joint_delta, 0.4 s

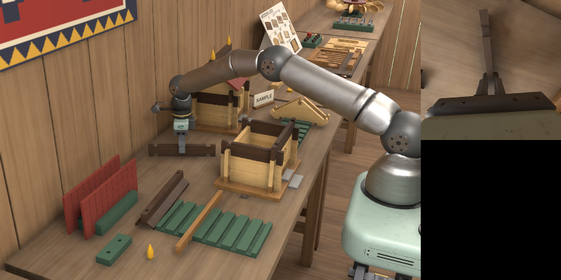R joints 14 68 2 51 -2 61 -35, 722 -159 29, 0 0 -100, 39 -92 0, 11. Torso joints 532. Base. Camera 78 1155 787, 34 -83 -45, -92 -38 1

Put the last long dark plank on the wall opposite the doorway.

R501449502500500550495489
